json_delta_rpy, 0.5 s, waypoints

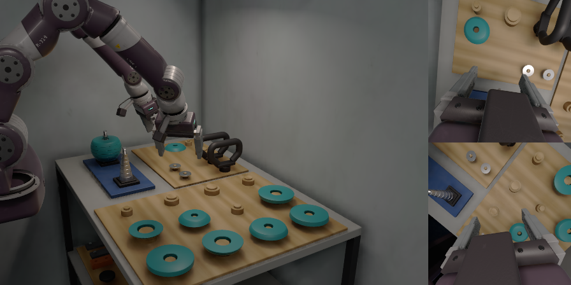R 486 -180 174, 27 32 -91, 76 -64 0, 94. L 561 162 118, 36 2 -93, 2 -100 -1, 94. Base. Camera 16 -1146 579, 48 81 -33, 86 -51 1

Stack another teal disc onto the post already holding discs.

{"right": {"position": {"x": 0.1, "y": 0.0, "z": -0.1}, "rotation": {"roll": 0.0, "pitch": 0.1, "yaw": 0.0}}, "left": {"position": {"x": 101.3, "y": 79.3, "z": -45.0}, "rotation": {"roll": -0.8, "pitch": -2.8, "yaw": 32.6}}, "base": {"forward": 0.0, "left": -0.1, "turn_left": 0.0}}
